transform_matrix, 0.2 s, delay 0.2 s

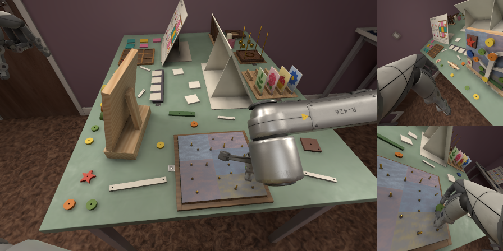R 441 -97 46, 0 0 -100, 98 -21 0, 11, tips 17 33 122, 18 72 123, 7 48 73, -11 45 65. L 469 515 298, 0 0 -100, -100 0 0, 73, tips 9 10 133, 16 -112 134, 6 -47 80, -11 -44 71. Base. Head 12 46. Camera 133 19 515, 68 15 -72, 21 -98 0
right matrix: 0.208 0.978 0.003 0.441 0.978 -0.208 -0.002 -0.097 -0.001 0.003 -1.000 0.046; gripper: 0.011; thumb: 0.017 0.033 0.122; index: 0.018 0.072 0.123; middle: 0.007 0.048 0.073; ring: -0.011 0.045 0.065
left matrix: 0.000 -1.000 -0.002 0.469 -1.000 0.000 -0.002 0.515 0.002 0.002 -1.000 0.298; gripper: 0.073; thumb: 0.009 0.010 0.133; index: 0.016 -0.112 0.134; middle: 0.006 -0.047 0.080; ring: -0.011 -0.044 0.071
base: 0.000 0.000 0.000
head: 0.217 0.801

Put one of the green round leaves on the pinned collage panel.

right matrix: 0.216 0.976 0.008 0.442 0.976 -0.216 0.007 -0.095 0.009 0.006 -1.000 0.034; gripper: 0.000; thumb: 0.017 0.036 0.121; index: 0.018 0.069 0.122; middle: 0.007 0.048 0.072; ring: -0.011 0.045 0.064
left index: 0.017 -0.113 0.135; middle: 0.006 -0.047 0.081
